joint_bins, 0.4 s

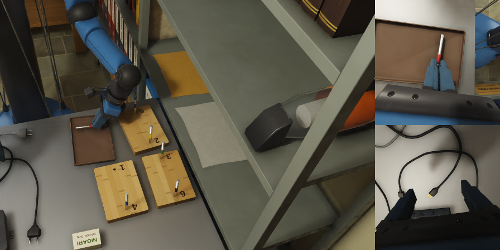R joints -6 21 85 0 -106 6, 558 -162 99, 0 0 -100, 0 100 0, 94. L joints 9 9 84 26 -103 71, 471 184 30, -9 -44 -89, -97 24 -2, 7. Torso joints 733. Camera 1306 -16 1035, -55 36 -76, 42 90 12

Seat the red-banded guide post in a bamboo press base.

128 128 127 128 128 128 255 104 123 167 88 128 122 0 128
